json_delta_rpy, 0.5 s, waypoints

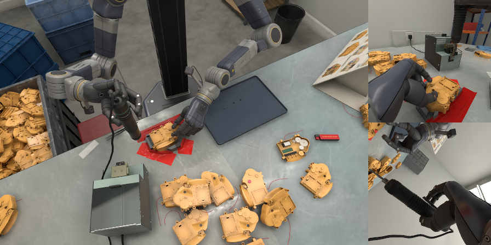R 540 -250 258, 96 28 7, -28 96 0, 39, tips 18 21 125, 24 75 125, 6 74 126, -10 43 57, -21 42 52. L 504 -131 55, 5 -75 -66, -91 24 -34, 13, tips 15 -27 124, 15 -67 125, 6 -43 74, -10 -41 67, -21 -39 60. Base. Camera 883 -178 738, -50 11 -86, 28 96 -4

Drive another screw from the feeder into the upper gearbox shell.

{"right": {"position": {"x": 34.2, "y": -60.5, "z": -1.3}, "rotation": {"roll": 0.0, "pitch": -0.1, "yaw": -0.1}, "grip": 0.24, "thumb": {"thumb_x": -2.7, "thumb_y": 10.0, "thumb_z": -2.0}, "index": {"index_x": -0.7, "index_y": -4.6, "index_z": -0.4}, "middle": {"middle_x": -0.5, "middle_y": -5.8, "middle_z": -1.7}, "ring": {"ring_x": -0.1, "ring_y": 0.2, "ring_z": 0.0}, "little": {"little_x": -0.3, "little_y": 0.1, "little_z": -0.4}}, "left": {"position": {"x": 0.5, "y": -0.2, "z": -4.1}, "rotation": {"roll": 0.4, "pitch": 0.0, "yaw": 0.1}, "grip": 0.19, "thumb": {"thumb_x": -6.0, "thumb_y": 5.5, "thumb_z": 0.8}, "index": {"index_x": -0.4, "index_y": 0.1, "index_z": 0.7}, "middle": {"middle_x": 0.0, "middle_y": 0.1, "middle_z": 0.0}, "ring": {"ring_x": -0.1, "ring_y": -0.2, "ring_z": -0.1}, "little": {"little_x": 0.2, "little_y": 0.0, "little_z": 0.1}}, "base": {"forward": -0.1, "left": 0.0, "turn_left": 0.0}}
